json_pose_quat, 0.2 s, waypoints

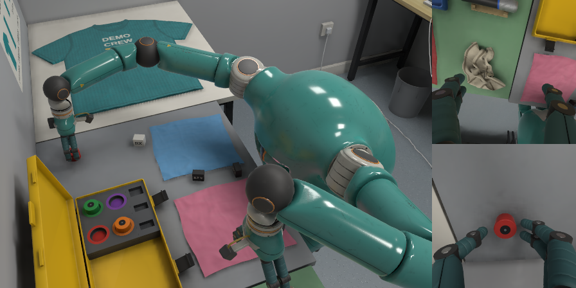R 647 -398 817, 8 -2 -100, 15 99 0, 55, tips 0 -37 145, 12 36 147, -12 35 147. L 415 311 1012, 0 0 -100, 0 -100 0, 126, tips 0 75 145, 12 -74 147, -12 -74 147. Base. Camera 657 591 1689, -34 -63 -70, -88 48 0
{"right": {"position": [0.647, -0.398, 0.817], "rotation": [0.041, 0.075, 0.996, -0.005], "gripper": 0.055, "thumb": [0.000, -0.037, 0.145], "index": [0.012, 0.036, 0.147], "middle": [-0.012, 0.035, 0.147]}, "left": {"position": [0.415, 0.311, 1.012], "rotation": [0.000, 1.000, 0.000, 0.000], "gripper": 0.126, "thumb": [0.000, 0.075, 0.145], "index": [0.012, -0.074, 0.147], "middle": [-0.012, -0.074, 0.147]}, "base": [0.000, 0.000, 0.000]}

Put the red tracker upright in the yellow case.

{"right": {"position": [0.647, -0.398, 0.813], "rotation": [0.039, 0.072, 0.997, 0.001], "gripper": 0.056, "thumb": [0.000, -0.036, 0.145], "index": [0.012, 0.036, 0.146]}, "left": {"position": [0.416, 0.311, 1.011]}}
